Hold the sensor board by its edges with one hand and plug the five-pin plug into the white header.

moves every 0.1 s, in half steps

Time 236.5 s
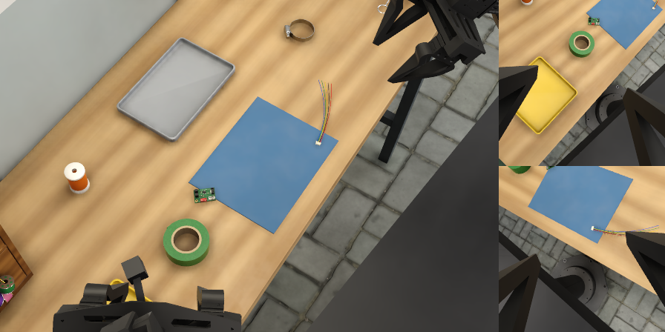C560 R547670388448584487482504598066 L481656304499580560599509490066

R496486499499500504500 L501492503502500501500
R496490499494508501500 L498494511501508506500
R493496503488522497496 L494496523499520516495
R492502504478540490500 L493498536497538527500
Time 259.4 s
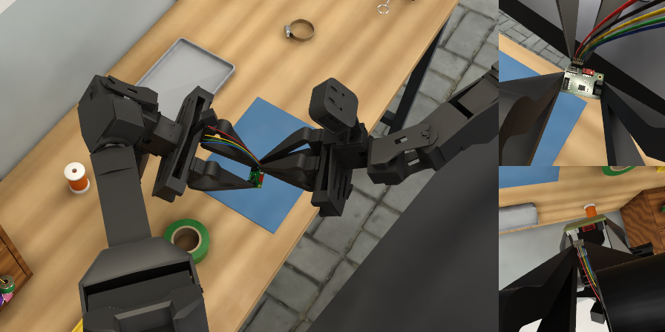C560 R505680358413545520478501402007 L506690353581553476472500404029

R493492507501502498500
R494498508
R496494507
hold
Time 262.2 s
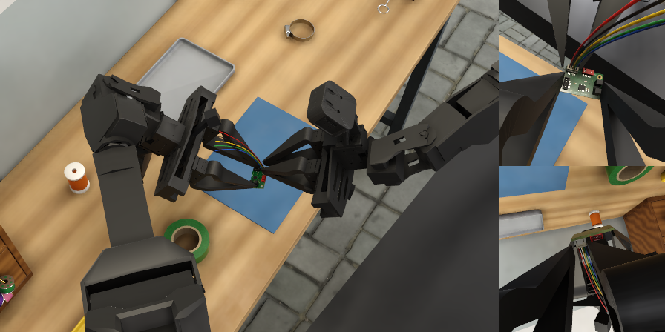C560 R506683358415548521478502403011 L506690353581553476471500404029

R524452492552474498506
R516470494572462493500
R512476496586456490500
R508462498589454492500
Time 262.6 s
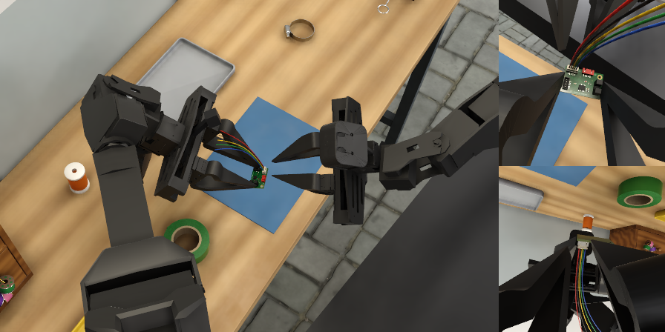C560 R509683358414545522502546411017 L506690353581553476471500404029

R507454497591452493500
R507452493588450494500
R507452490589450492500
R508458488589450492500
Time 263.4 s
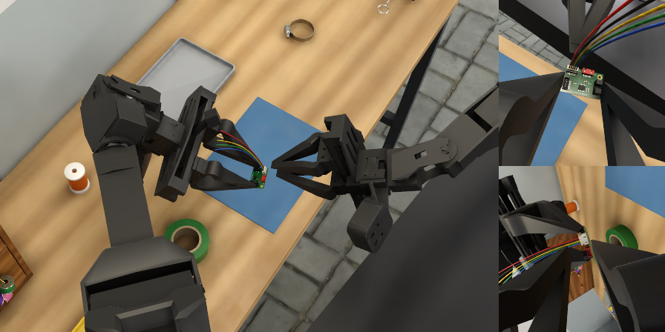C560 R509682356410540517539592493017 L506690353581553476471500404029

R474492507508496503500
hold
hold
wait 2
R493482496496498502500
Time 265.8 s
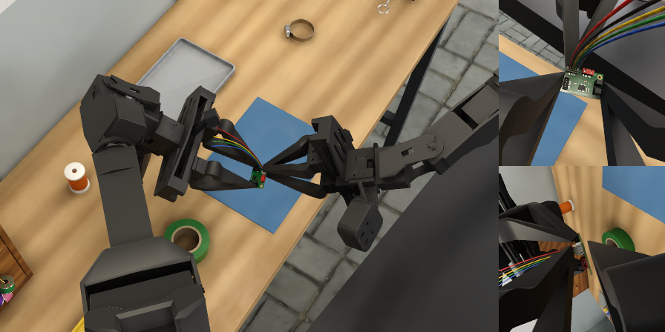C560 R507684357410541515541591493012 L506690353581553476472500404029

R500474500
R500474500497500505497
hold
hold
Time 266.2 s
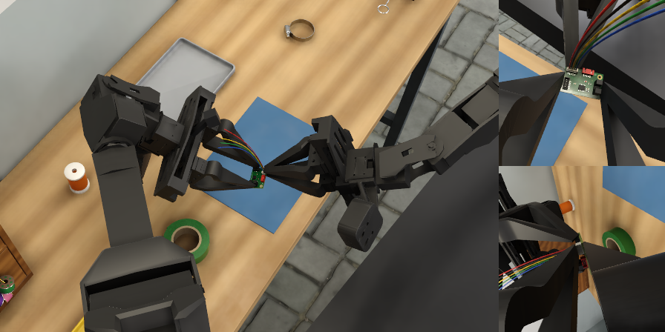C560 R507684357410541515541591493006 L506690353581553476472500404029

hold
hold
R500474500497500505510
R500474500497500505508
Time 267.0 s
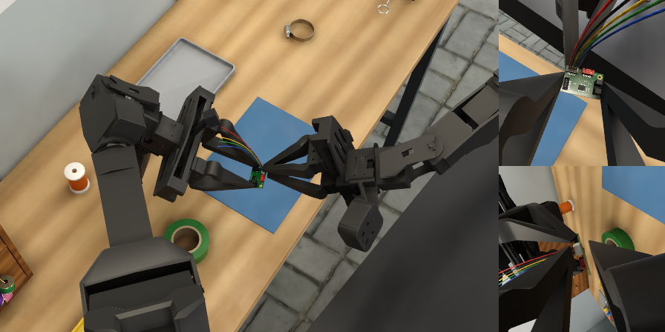C560 R507685357410541515541591493016 L506690353581553476472500404029

R542446487496502507508 L501478503
R570420482494504508500
R588398477493506507500 L502478504506498502500
R578392480490508508500 L503480509506492509500
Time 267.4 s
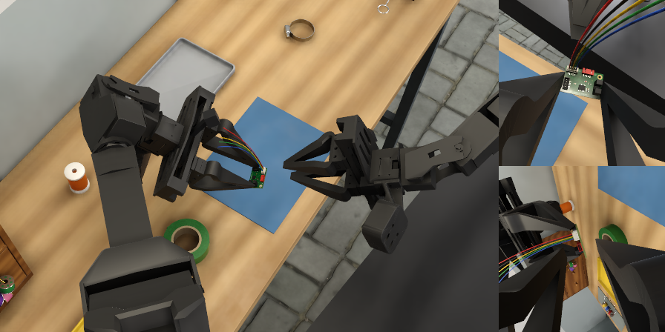C560 R514682356410541516541591493024 L506690353581553476472500404029

R555398489489510509500 L503484517507484519500
R530420498 L502490530507472529500
L498494539509464537500
L489506545511458541500
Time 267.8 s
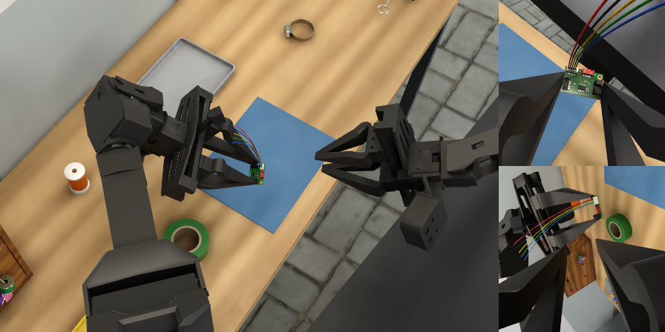C560 R522672353411541519539591489024 L506693356577561484482497402029

L482516545513456542500
L474530545514456540500
L473544544514460536500
L481552533512472525500
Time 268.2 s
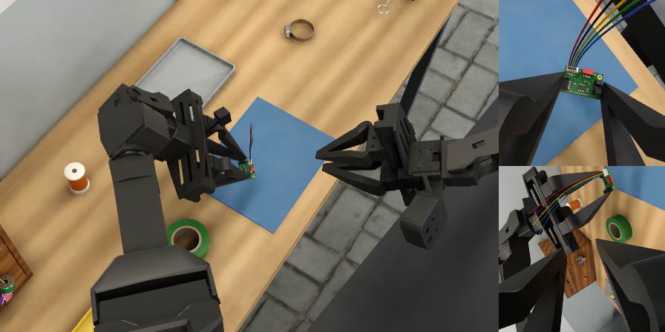C560 R522672353411541520539591489024 L503701363563578502507497400029

L491554521509484516500
L499540509
L502532504
L503524502
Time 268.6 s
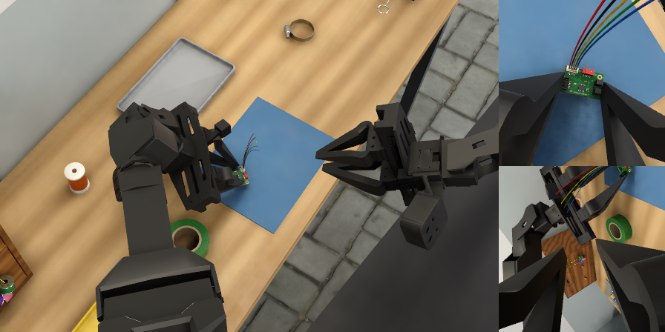C560 R522672353411541520539591489024 L501711365555583511517501401029

L503516502500500500500
hold
L503506502500498500500
hold
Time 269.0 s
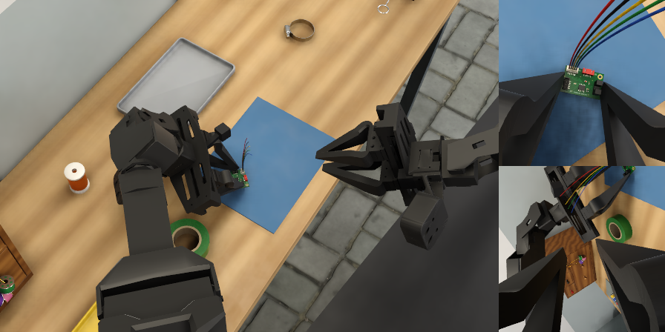C560 R522672353411541520539591489024 L501713366555582511517502402029

hold
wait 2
L503506499499500502515
hold
hold
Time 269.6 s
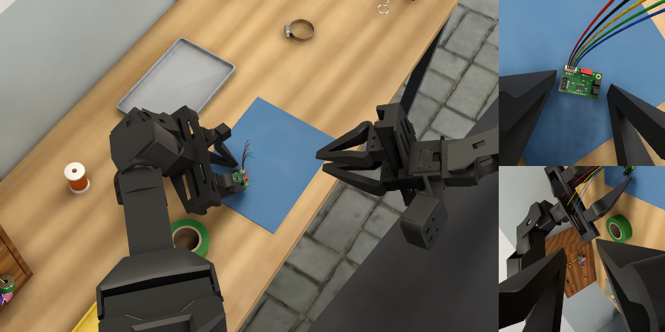C560 R522672353411541520539591489024 L501713366556582511517502402040

hold
L501500503
L491470503504498501500
L478434504509498501500
L459406504
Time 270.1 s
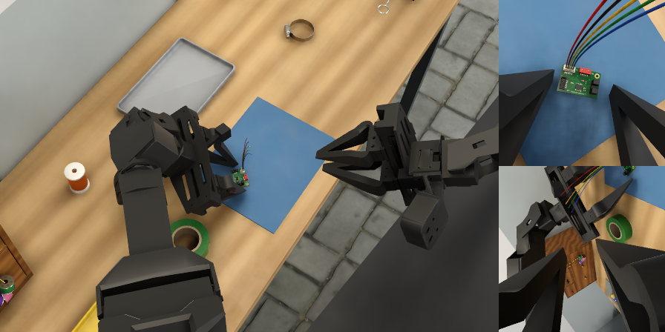C560 R523672353411541520539591489024 L501712365556582510517501401044

L440380501512498501500
L433372496
L435376490
L447390489
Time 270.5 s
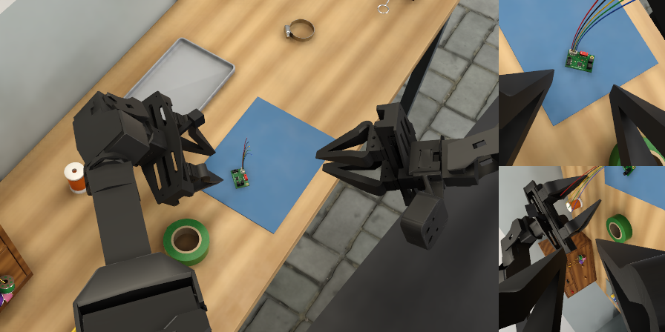C560 R523672353411541520539591489024 L492700363556582511518502402044

L463408494509500504500
L478428500
L491444503
hold
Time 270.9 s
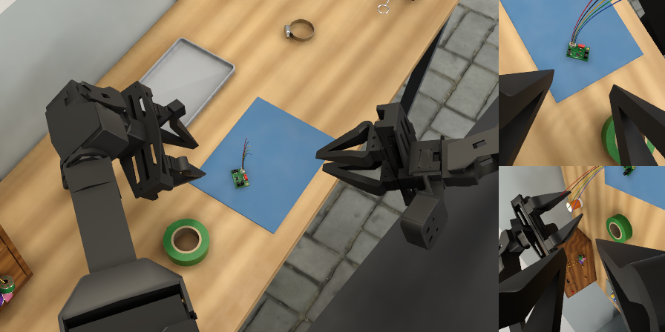C560 R523672353411541520539591489024 L487693361556582511518502402044

hold
hold
hold
hold
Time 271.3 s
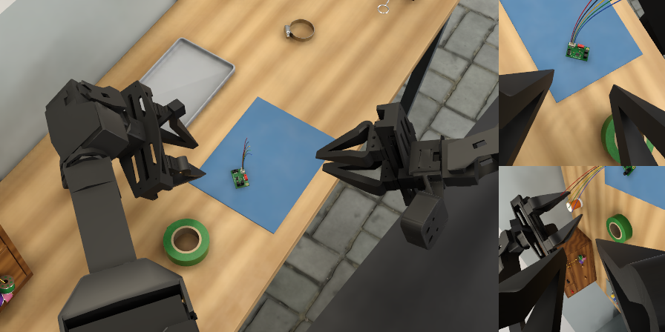C560 R523672353411541520539591489024 L487693361556582511518502402044

hold
hold
hold
hold
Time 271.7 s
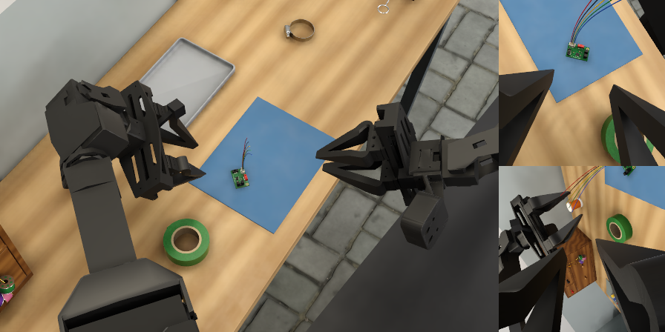C560 R523672353411541520539591489024 L487693361556582511518502402044

done
